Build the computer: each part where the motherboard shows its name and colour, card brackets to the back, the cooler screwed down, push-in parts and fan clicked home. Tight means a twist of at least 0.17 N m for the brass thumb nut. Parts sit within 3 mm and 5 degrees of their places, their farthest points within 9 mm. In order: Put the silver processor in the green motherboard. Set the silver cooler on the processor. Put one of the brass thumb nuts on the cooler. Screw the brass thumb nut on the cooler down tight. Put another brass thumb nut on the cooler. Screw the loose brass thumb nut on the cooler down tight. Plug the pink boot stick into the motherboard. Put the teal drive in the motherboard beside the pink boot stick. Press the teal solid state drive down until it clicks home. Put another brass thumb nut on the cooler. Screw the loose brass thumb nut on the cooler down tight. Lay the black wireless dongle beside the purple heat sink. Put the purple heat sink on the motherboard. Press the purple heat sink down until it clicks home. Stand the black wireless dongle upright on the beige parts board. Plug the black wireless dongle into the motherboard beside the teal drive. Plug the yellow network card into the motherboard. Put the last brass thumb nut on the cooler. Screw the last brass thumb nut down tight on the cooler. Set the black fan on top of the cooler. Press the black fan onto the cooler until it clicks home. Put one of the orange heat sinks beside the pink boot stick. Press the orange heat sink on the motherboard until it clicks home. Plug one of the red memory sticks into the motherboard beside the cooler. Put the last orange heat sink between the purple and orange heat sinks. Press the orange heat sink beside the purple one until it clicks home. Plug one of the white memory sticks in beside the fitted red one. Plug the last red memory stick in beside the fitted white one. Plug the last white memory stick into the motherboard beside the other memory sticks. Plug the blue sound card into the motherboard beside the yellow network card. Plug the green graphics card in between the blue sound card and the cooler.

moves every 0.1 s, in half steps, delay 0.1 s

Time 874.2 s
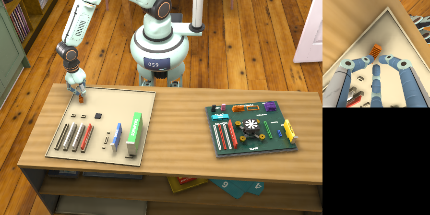C547 R387778536501600499599500516013t500485647i512508646m487508646e434653576

hold
R500504500500498500500t500488499i511506500m490506500
R500510500t500487499i512506500m489506500
R498518499501498503500t500488500
R498522499
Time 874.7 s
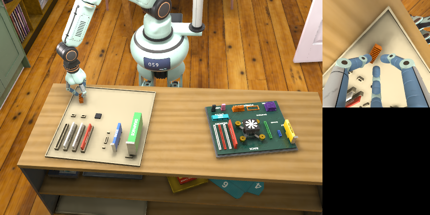C547 R387779536501600499598500517028t500477646i519511646m481511646e433654575

R500526500
R500524500
R500518500
R500512500
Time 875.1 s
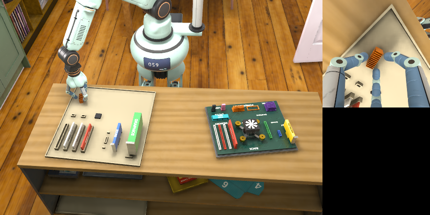C547 R387784536500600500598501518039t500472647i524514646m476514646e432657574

hold
R500502500
hold
hold
Rt500506500i496498500m504498500
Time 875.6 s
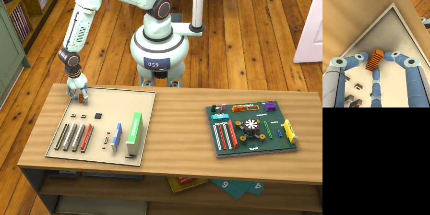C547 R387786536500600499598501518039t500472647i524514646m476514646e431658573

hold
Rm504498500
Rt500506500i496498500m504497500
Rt500505500i496498500m504497500
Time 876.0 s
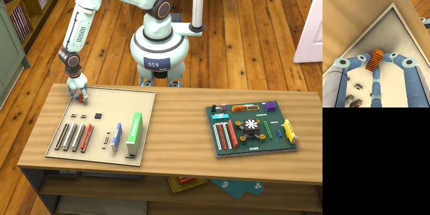C547 R387786536500600499598501518030t500478647i520512646m480512646e431658573

Rt500506500m504497500
Rt500500499i496497500m499500500
Ri496497500m499500500
Ri495497500
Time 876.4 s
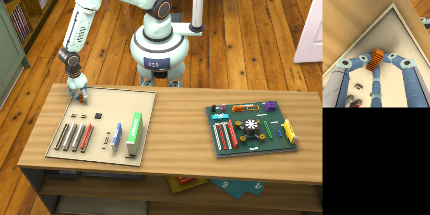C547 R387785536499600499598501518026t500479647i518511647m482511647e431658573

Rt500503499i499499499m502498499
Rt500507498i496497497m507496497
Ri497496497
R500494500m505496498
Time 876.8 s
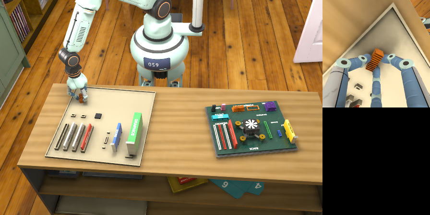C547 R387786536500600499598501518022t500480647i515510646m484511646e431658573

R502486501m502496499
R513476499m501496499
R531470497500502500500
R554468493500508500500
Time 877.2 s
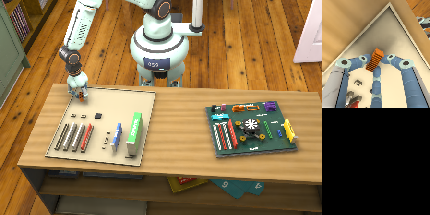C547 R389782536499600499598501518021t500480647i515510646m485510646e433655574

R581474491500516500500i496496498m503497498
R597482489501520498500
R604488487501522498500
R608490487501524498500
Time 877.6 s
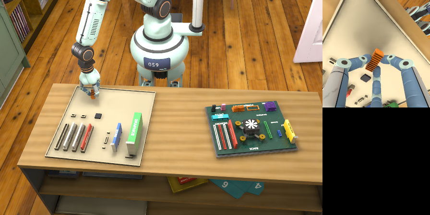C547 R407777533500600499600501505021t500480647i514510646m485510645e443648575

R606492488501526498500
R604494487500526500500
R606494488500526500500
R606492488501526498500
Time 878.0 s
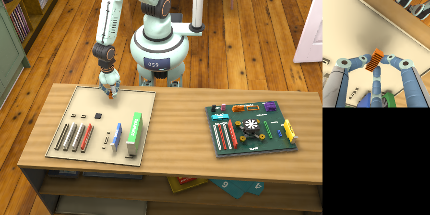C547 R431775530499600499599501486020t500480647i514510646m486510645e456642574

R608492489501526498500
R606494488501524498500
R604494487501526498500
R605492485501526498500
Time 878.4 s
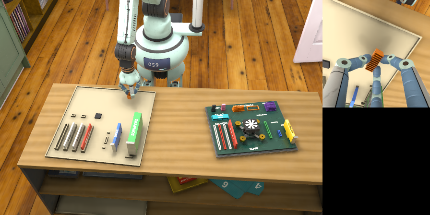C547 R454774528499600500595501468020t500480647i514510646m486510645e468639574

R608492487501526498500
R608494487501526498500
R607494486501526498500
R605494485498526499500
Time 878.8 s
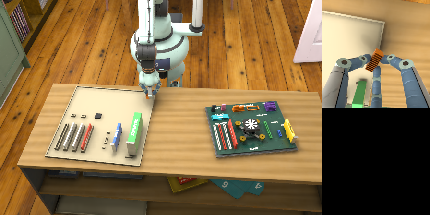C547 R478772524499600500586501450020t500480647i514510646m486510645e479638573

R607494486498526499500
R608494487501526498500
R608494487501526498500i498496499m501496499
R607492486499526497500
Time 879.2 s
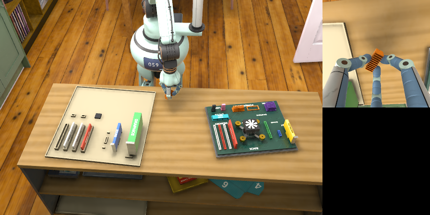C547 R501771521499600500575500434020t500480647i514510646m486510645e490638573

R605492485499526497500
R605494485501526498500m503497499
R607494486501526498500
R608494487500526500500
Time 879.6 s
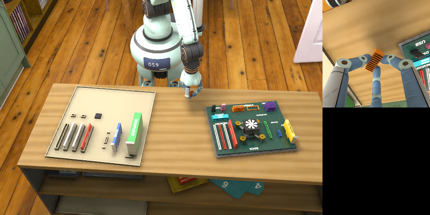C547 R524769518500600500561500421020t500480647i514510646m486510645e501641571

R608494487498524499500
R607494486499526497500
R607492486499526497500
R607494486501526498500
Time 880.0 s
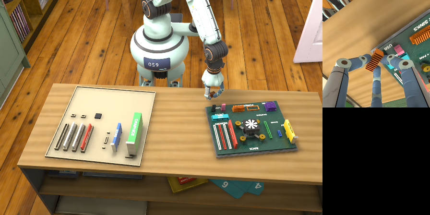C547 R548768515500600499544500410020t500480647i514510646m486510646e512646570

R607494486501524498500
R607496486498524499500
R607496486498526499500
R607502486498526499500
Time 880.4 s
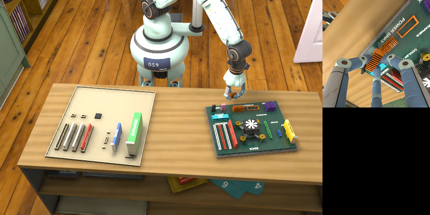C547 R571766512500600499527499404020t500480647i514510646m486510646e524653568

R600512486499522497500
R586524489499518497500
R563538493500514500500
R536540495
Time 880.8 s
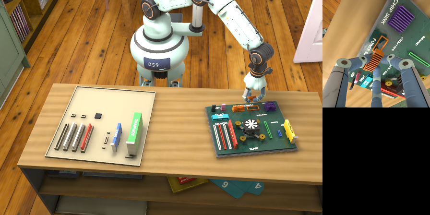C547 R592770510500600499511499401020t500480647i514510646m486510646e536666566

R516532498499502497500
R504520500
hold
hold
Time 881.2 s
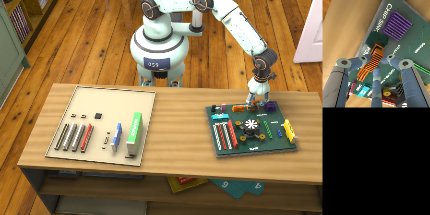C547 R595776509501600499509499400020t500480647i514510646m486510646e540673564

hold
R499510497504500500500
R499518497506500500500i497497498m502496499
R499522497
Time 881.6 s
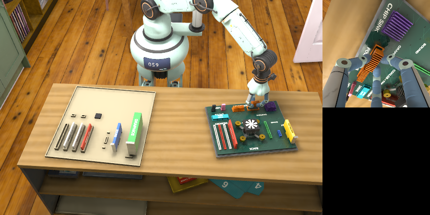C547 R595777509501600501509501400020t500480647i514510646m486510646e540674563

R501518498502500501500
R500516500
R500512500
R500506500
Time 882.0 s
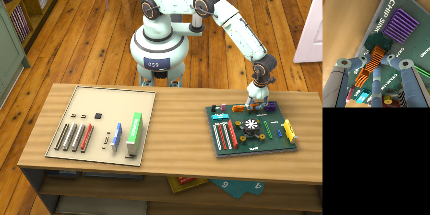C547 R595781509500600503509503400020t500480647i513510645m486510646e541678562

hold
R500502500
hold
Rt500504498i499497499m502498498
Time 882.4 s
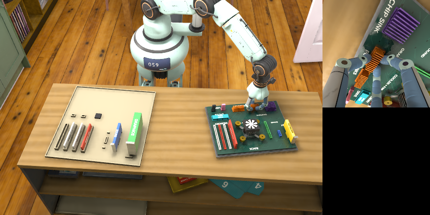C547 R595782509500600503509502400021t500479647i513510646m486511646e541678562

Rt500501500i500499500m501499500
Rt500499500i501501500m499501500
Rt500497500i503502500m497501500
Rt500495500i504502500m495502500
R500500500t500496500
Rt500498500
Ri503500501m498501501
Ri503500501m498500501
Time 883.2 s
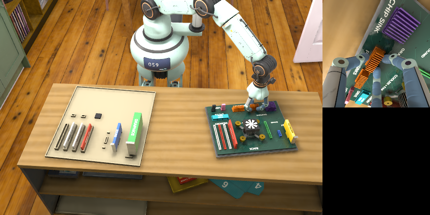C547 R595782509500600503509502400030t500475647i518512646m481513646e541678562

R500498500t500501500i503500501m498500501
R500494500
R500486500i502500500m499500500
R500478500m499500500
R500476500
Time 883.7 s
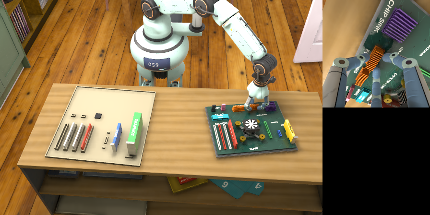C547 R595780509500600502509502400032t500476647i520512647m480512647e541677562

R500478500
R500488500
hold
hold
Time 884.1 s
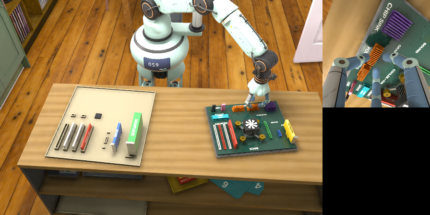C547 R595776509500600502509502400033t500476647i521512646m479512647e540675563

Rt500507500i495497500m505497500
R501502503498500499500t500513500i490494500m510494500
R500504504496500499500t500513500i490494500m511494500
R500506504494500500500t500506500i494496500m505497500
R501504503t500503500i495497500m505497500
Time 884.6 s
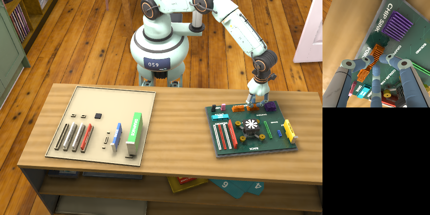C547 R595776509501600501509500400012t500488647i513507647m488508647e540674563

R499504502t500507497i493496496m508495496
R499510502t500501500i498499500m502498500
R500518500
R500524500t500497501m498501501
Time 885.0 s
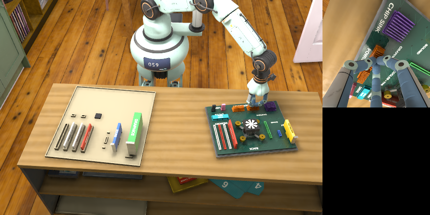C547 R595778510501600499509499400001t500492646i508505645m493505646e540674564

R500536500
R500544500
R500550500t500496502m497501502
R500550500t500500501i497499499m502499499
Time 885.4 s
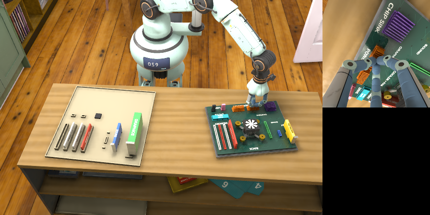C547 R595778510502600498509498400002t500492645i508505645m492504645e540674563

R500548500t500507497i490494494m510494494
R500538500t500514493i481489488m518489488
R501526498t500519488i475485480m525485480
R500512496t500521486i473484476m527484476
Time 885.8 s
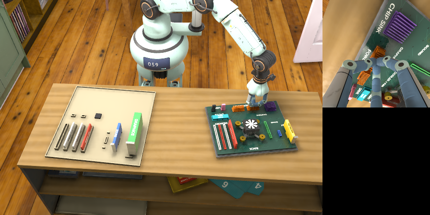C547 R595779510501600499509499400000t500494643i506504643m495504643e541675563

R500502496t500520487i474484477m526484477
R500500496i475485479m525485479
Rt500519488i475486480m525486480
R500500500498500499500t500518489i476486481m524486481
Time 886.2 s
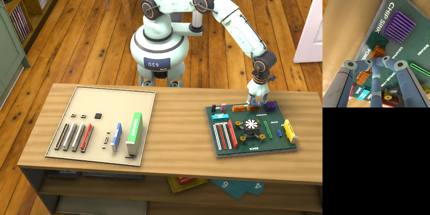C547 R595778510501600499509499400000t500494643i505503643m495503643e540674564

Rt500517489i477487481m523487481
R500502500t500515491i479488484m521488484
R500502500t500513492i482490486m518489486
Rt500512493i484491488m516490488
Rt500510495i486492490m514492490
R500498500t500501498i496498496m504498496
R500494500t500490502i507504501m492504501
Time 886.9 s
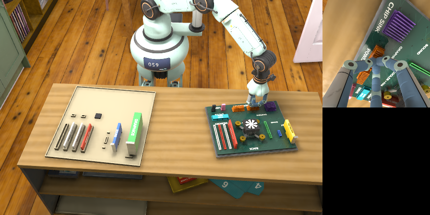C547 R595778510501600499509499400000t500493644i506503644m495503644e540674564

R500486500t500487503i511507503m488507503
R496472500t500489503
R490452498500502500500i507504502m493504502
R470442495500506500500
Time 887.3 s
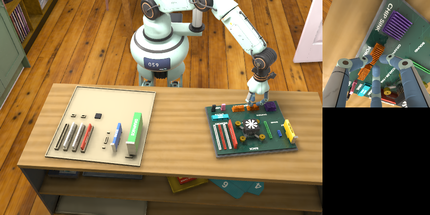C547 R594774510501600499509498400020t500481647i515509646m484509646e539672564

R444446491500512500500
R420460485500518500500
R402476483502524501500
R395488482502526501500
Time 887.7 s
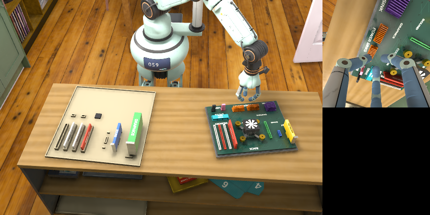C547 R581763507501600498498498400023t500480647i517510647m483510646e531661566

R391494481502528501500
R391496481499528502500
R391498481499528502500
R390496480502528501500
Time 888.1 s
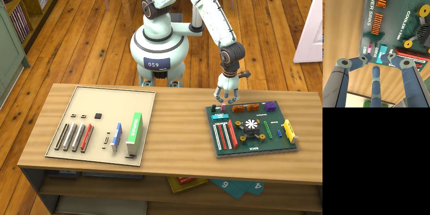C547 R557762503501600498477499403023t500480647i517510647m483510646e519653565

R390496478502528501500
R390498480499528502500
R391498481499528502500
R393498481502528501500
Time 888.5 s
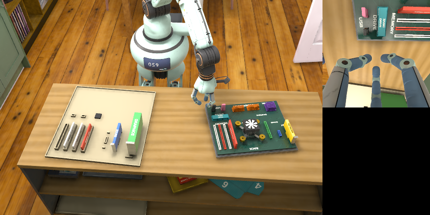C547 R533761499501600499457499410023t500480647i517510647m483510646e506648565

R394498480502528501500
R394498480499528502500
R391498481499528502500
R390496480500528500500
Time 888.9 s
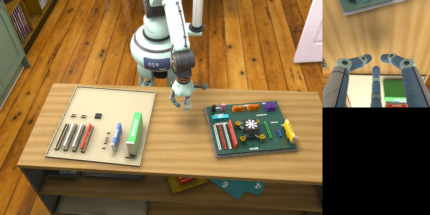C547 R509761495501600499439500421023t500480647i517510647m483510646e496646563

R390498480500528500500
R390498480499528502500
R394498480501528503500
R394498480502528501500
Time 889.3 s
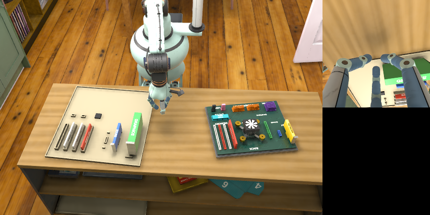C547 R485760490501600499423500436023t500480647i517510647m483510646e485647562

R392498479500528500500
R390498480499528502500
R391498481499528502500
R390498480499528502500
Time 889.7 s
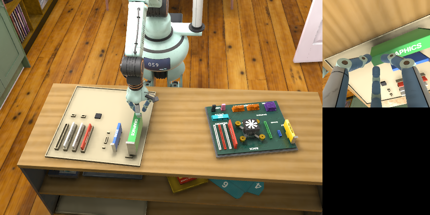C547 R461760486501600499411500453023t500480647i517510647m483510646e474650559

R392498479499528502500
R390498480500528500500
R390498478500528500500
R390498478500528500500
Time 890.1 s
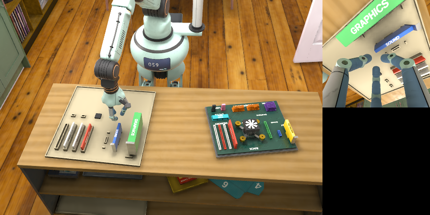C547 R437759482501600499404501473023t500480647i517510647m483510646e463656556

R392498479499528502500
R390500480499528502500
R390504480499528502500
R396516480500526500500
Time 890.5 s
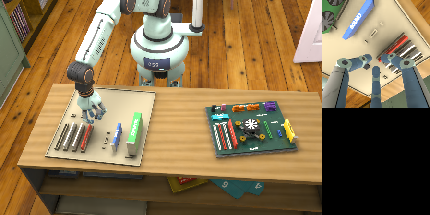C547 R413759478501600499400501494023t500480647i517510647m483510646e451666553

R409534481500524500500
R428550487499520502500
R452560492499516502500
R476552495499508502500
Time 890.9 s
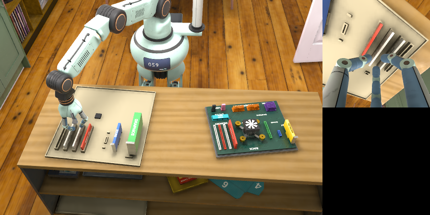C547 R395767475501600500401501511023t500480647i517510647m483510646e439685548

R491540496499504502500
R496522499
R500510500
hold
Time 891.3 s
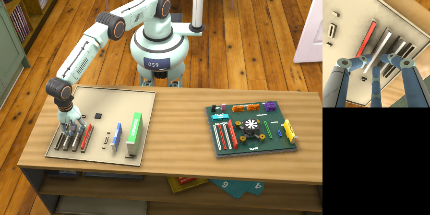C547 R393774474500600499401500514023t500480647i517510647m483510646e437693547

hold
R500506500
R500512500499500502500
R499522502
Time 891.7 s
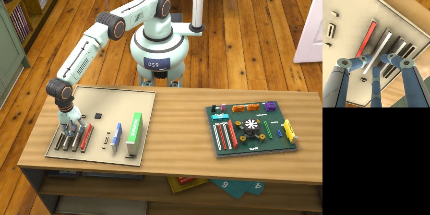C547 R393775474500600499401500514023t500480647i517510647m483510646e437693547

R500526500501498503500
R498524499
R500516500
R500510500
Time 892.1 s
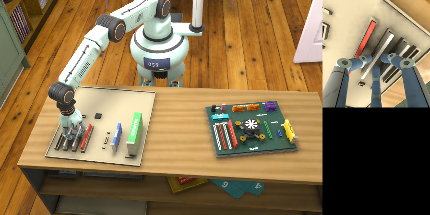C547 R392780474499600500401499513023t500480647i517510647m483510646e437695546

hold
R500500500
hold
Rt500506500i496498500m504498500
